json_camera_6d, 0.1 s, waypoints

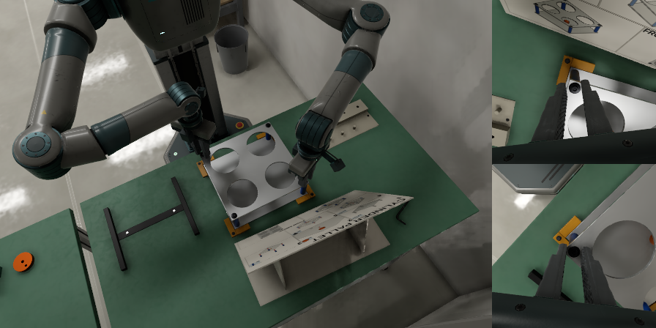R -139 -39 1079, 7 48 87, 89 37 -28, 22. L 178 45 1005, 8 48 87, -62 71 -33, 22. Base. Camera 1013, -7 -48 -87
{"right": {"position": [-0.139, -0.039, 1.079], "rotation": [0.453, -0.795, 0.404, 0.888, 0.366, -0.277], "gripper": 0.022}, "left": {"position": [0.178, 0.045, 1.005], "rotation": [0.780, 0.518, -0.352, -0.622, 0.709, -0.334], "gripper": 0.022}, "base": [0.000, 0.000, 0.000]}

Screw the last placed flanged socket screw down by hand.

{"right": {"position": [-0.139, -0.039, 1.080], "rotation": [0.453, -0.795, 0.404, 0.888, 0.364, -0.281], "gripper": 0.000}, "left": {"position": [0.177, 0.045, 1.005], "rotation": [0.780, 0.518, -0.351, -0.621, 0.709, -0.334], "gripper": 0.000}, "base": [0.000, 0.000, 0.000]}
